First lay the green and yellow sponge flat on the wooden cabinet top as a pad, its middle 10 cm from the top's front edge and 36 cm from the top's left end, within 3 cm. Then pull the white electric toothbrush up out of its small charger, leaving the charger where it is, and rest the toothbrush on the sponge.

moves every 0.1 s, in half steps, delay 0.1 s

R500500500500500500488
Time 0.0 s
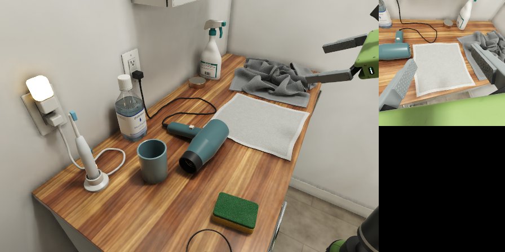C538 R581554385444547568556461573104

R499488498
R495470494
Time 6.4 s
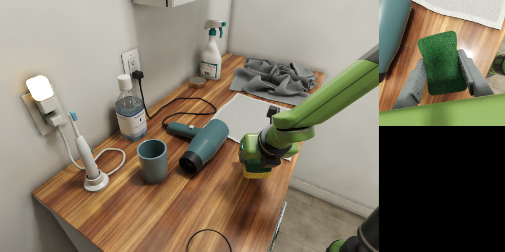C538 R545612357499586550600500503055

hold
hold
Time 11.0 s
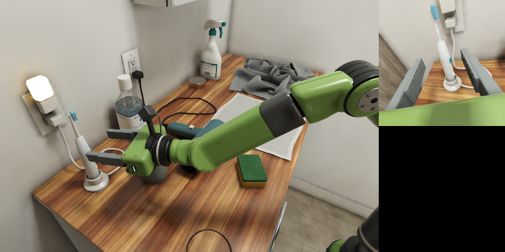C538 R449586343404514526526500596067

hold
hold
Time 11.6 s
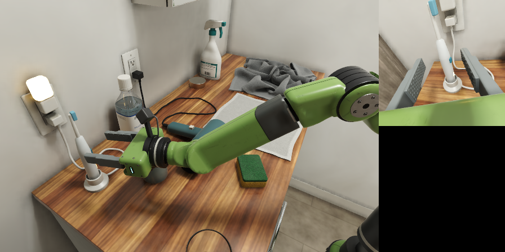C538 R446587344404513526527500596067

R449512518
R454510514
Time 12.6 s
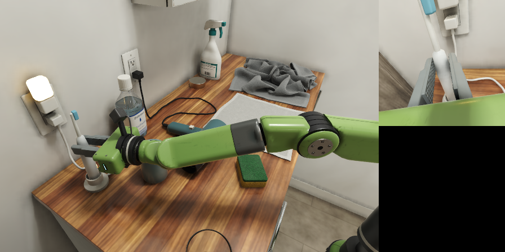C538 R433590348405514527528500596025

hold
R499496498
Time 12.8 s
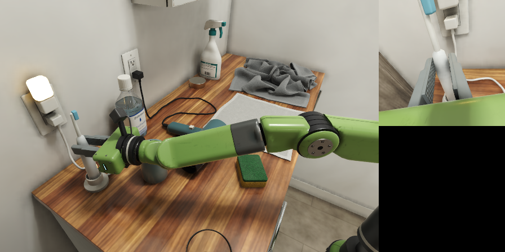C538 R433590348405514527528500596025

R499488498501498498500
R499478498
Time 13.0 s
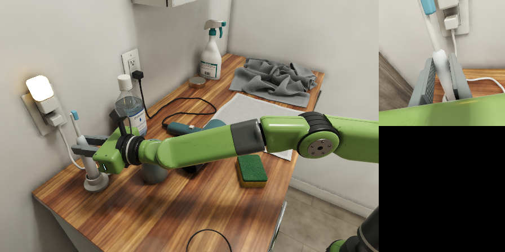C538 R433589348405514527527500596025

R500468500
R500462500
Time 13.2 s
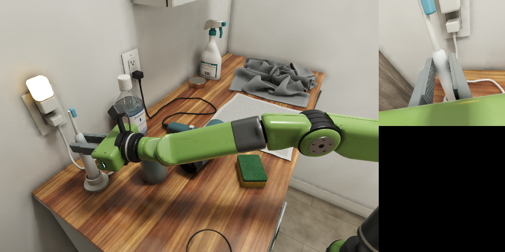C538 R433587348405515526527499596025

R498454499
R498454499
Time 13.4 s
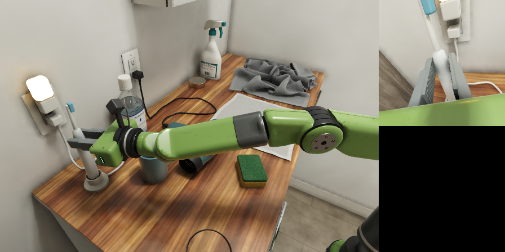C538 R433583348405514526527500596025

R500456500
R500470500
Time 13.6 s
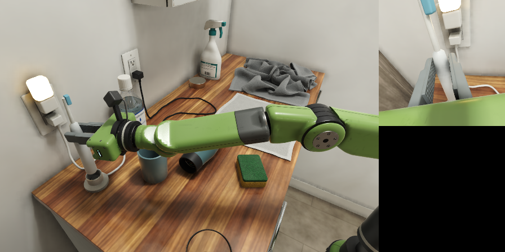C538 R432578348405514526527499596025

hold
hold
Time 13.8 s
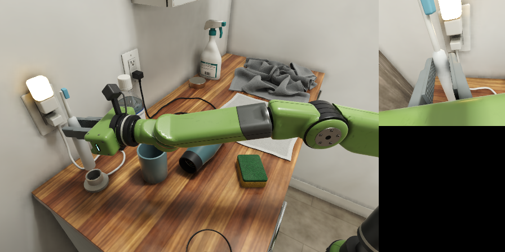C538 R433576348405515526527499596025

hold
R513482498498502499500
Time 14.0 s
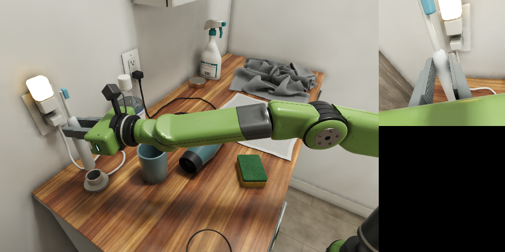C538 R432576348405514526527500596025

R528462496496504499500
R547438495491508495500
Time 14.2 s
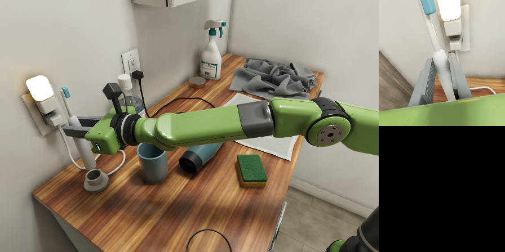C538 R434574348405515527527500596025

R561434497484512489500
R571440500477518485500
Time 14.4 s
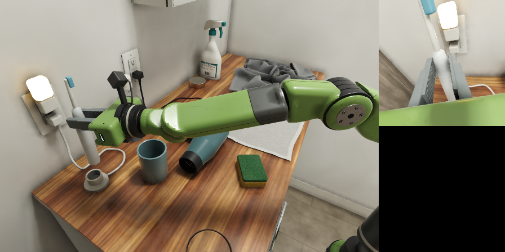C538 R441566347407519530531504595025

R575460506472522483500
R576478510470524481500
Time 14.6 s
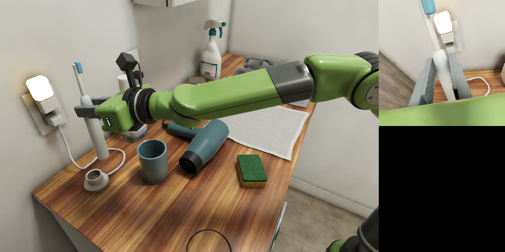C538 R446562347409525533537509593025

R578492513470524481500
R576504512470522481500
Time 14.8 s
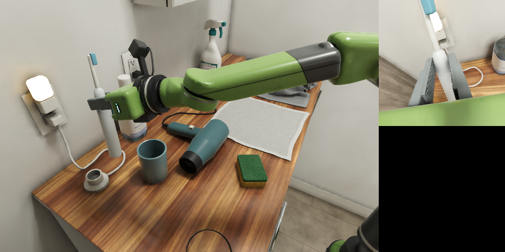C538 R456560349415536539547517587025

R577512514470522481500
R576518518470524481500
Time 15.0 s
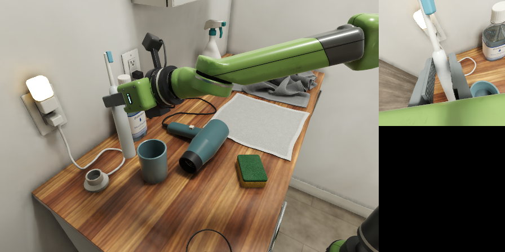C538 R461561350419543540552521583025

R576522518470524481500
R574528518470524481500
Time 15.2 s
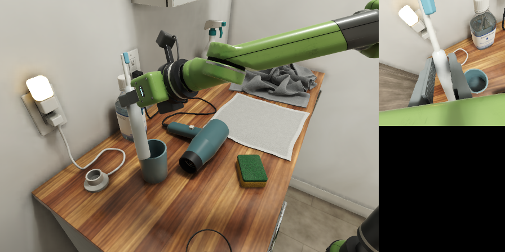C538 R469562352426552542560526576025

R574532518470524481500
R573534520472524481500
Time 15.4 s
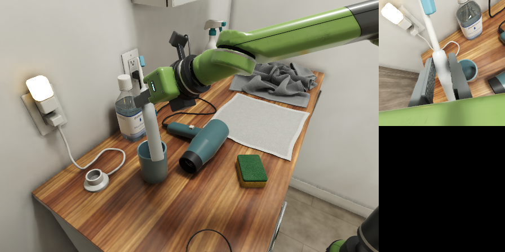C538 R476565353433561541568529568025

R572532519472522481500
R572532517470522481500
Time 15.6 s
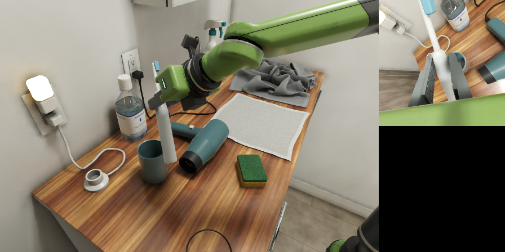C538 R485569356442571540576531557025

R573532515470524481500
R573534515470524481500
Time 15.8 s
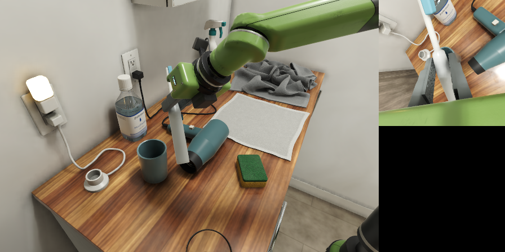C538 R493573357450578536582531547025

R575532516472524481500
R573532513470522483500
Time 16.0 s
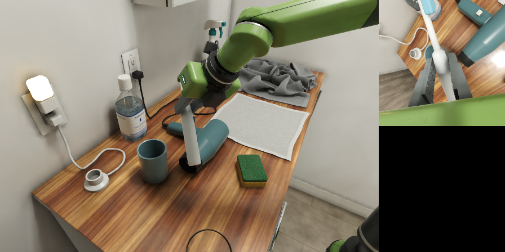C538 R500576359458585532588530537025

R573530513470522481500
R571530513470522481500
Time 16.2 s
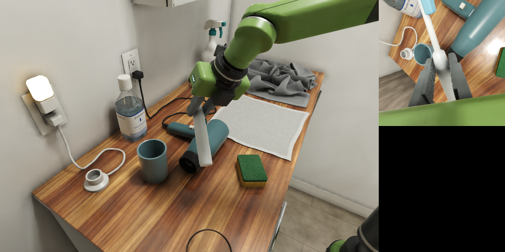C538 R507579360465590526592528528025

R573528513472524481500
R574530511472524481500
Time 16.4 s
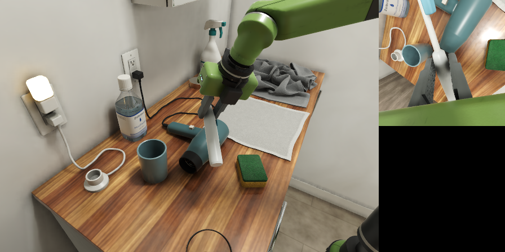C538 R513581361471593521595525520025

R572532511472524481500
R568534510470522481500
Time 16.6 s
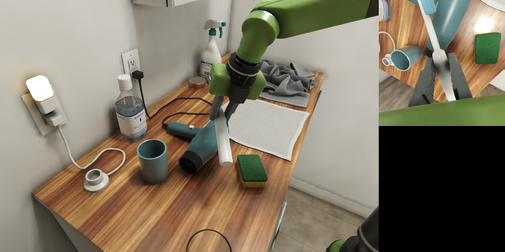C538 R520584362478597514597520510025

R568534510470522483500
R572542511470522481500
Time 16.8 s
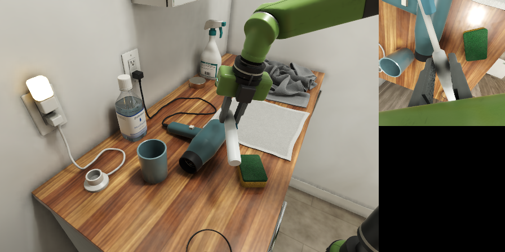C538 R527588363485599505599515500025

R574552511474522482500
R567570512477518485500
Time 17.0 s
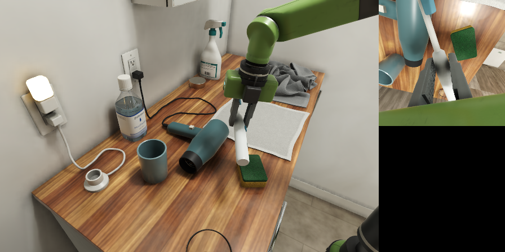C538 R534592364492600496599508491025

R553582510484514489500
R531580507490508493500
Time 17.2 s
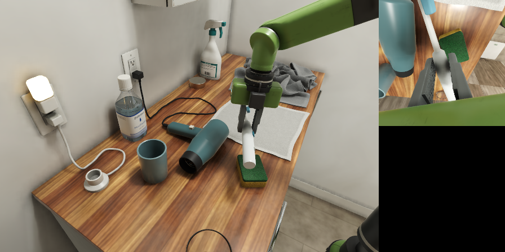C538 R540599365496599489599503485025

R512562501
R502536501
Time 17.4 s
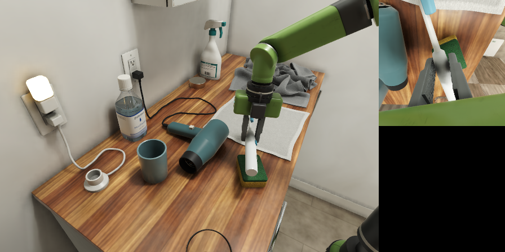C538 R543607366497599486598500483025

hold
hold
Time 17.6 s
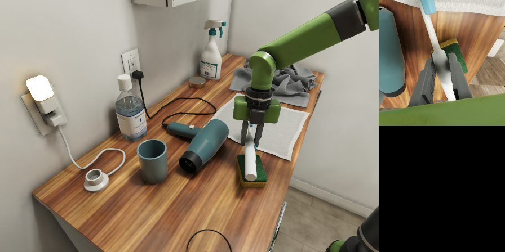C538 R543610366498599486598500483025

hold
hold
R498512499
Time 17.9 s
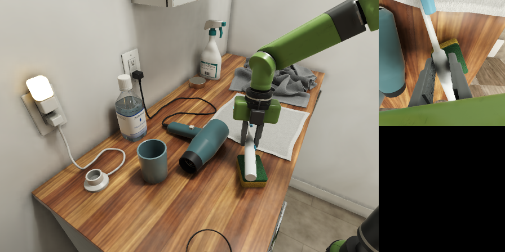C538 R543610366498599486599500483025

R498526501
R500534500
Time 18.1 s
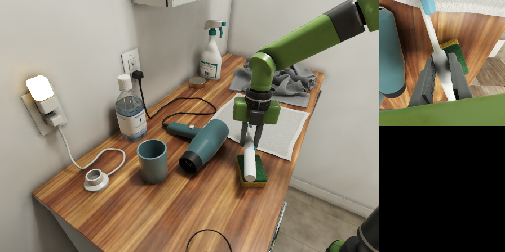C538 R543612366498599486599500483025

R499530502
R499524502
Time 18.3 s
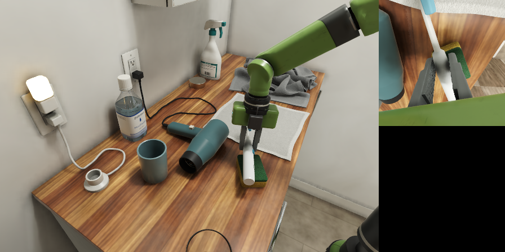C538 R543615366498599486599500483025

R499518502500500500525
R500510500
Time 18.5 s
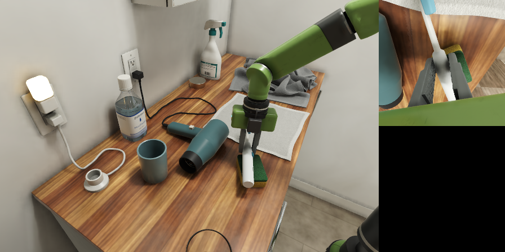C538 R543618366498599486599500483025

hold
hold
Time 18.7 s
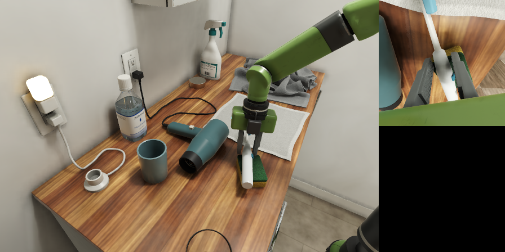C538 R543618366498599486599500483039

hold
hold
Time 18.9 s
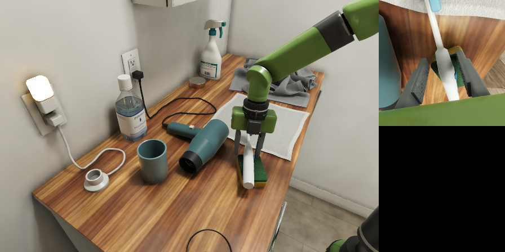C538 R543618366498599486599500483050

hold
hold
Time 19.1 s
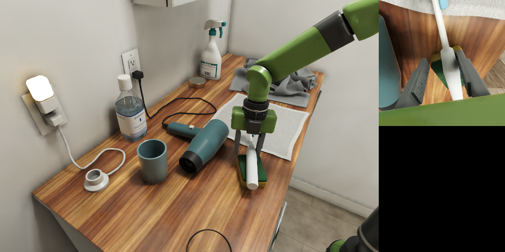C538 R543618366498599486599500483050

hold
hold
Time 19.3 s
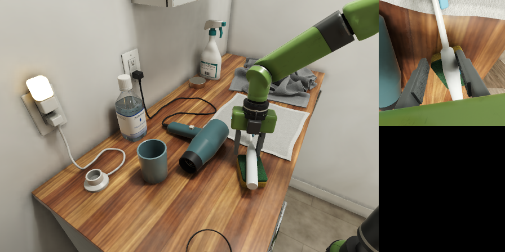C538 R543618366498599486599500483050

R500484500500500500515
R502464501500500500540
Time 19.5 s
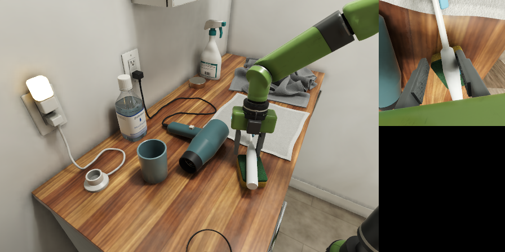C538 R543618366498599486599500483050

R502440501500500500540
R502426501500500500540
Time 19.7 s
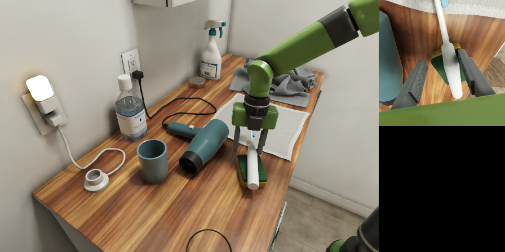C538 R543614366498599486599500483063

R500414500500500500534
R499406502
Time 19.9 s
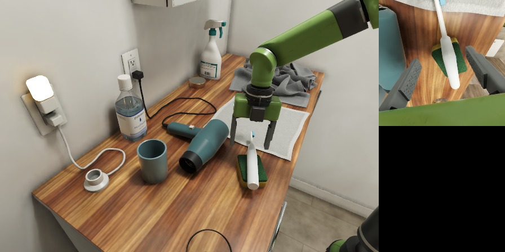C538 R543606366497599486599500483091

R500410500
R500418500
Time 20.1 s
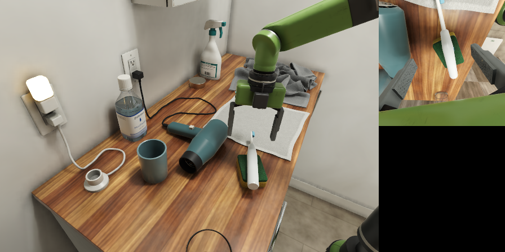C538 R543596366497599487599500483104

R501434498
R501450498
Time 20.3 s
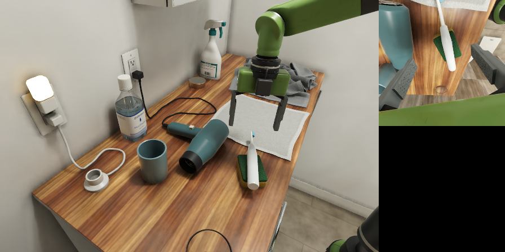C538 R543589366497599487599500483104

R500472500
hold
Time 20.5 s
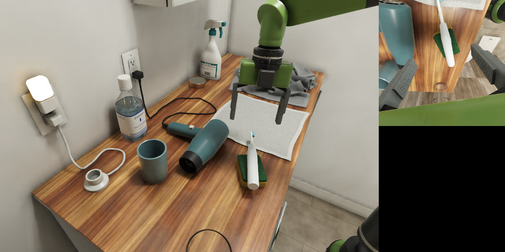C538 R543584366497599486599500483104

hold
hold
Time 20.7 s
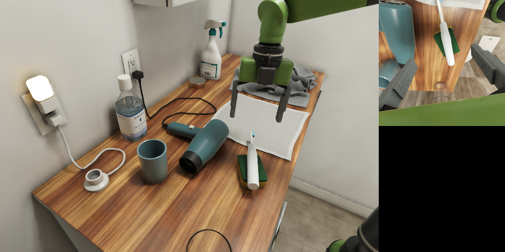C538 R543583366497599486599500483104

hold
hold
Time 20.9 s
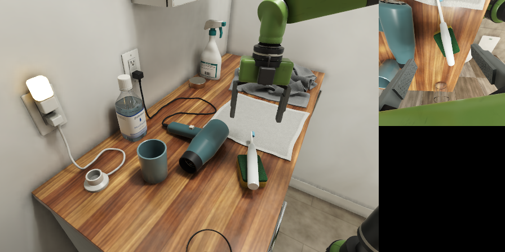C538 R543584366497599486599500483104

hold
hold
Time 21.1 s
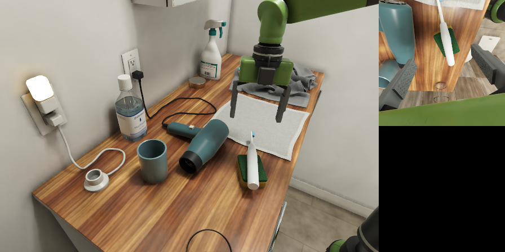C538 R543584366498599486599500483104

hold
hold
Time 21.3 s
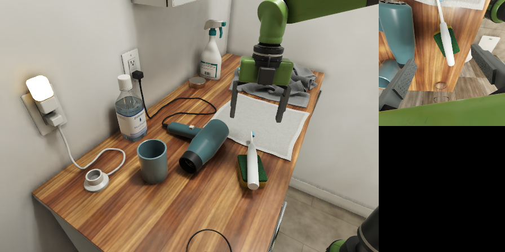C538 R543584366498599486599500483104

done
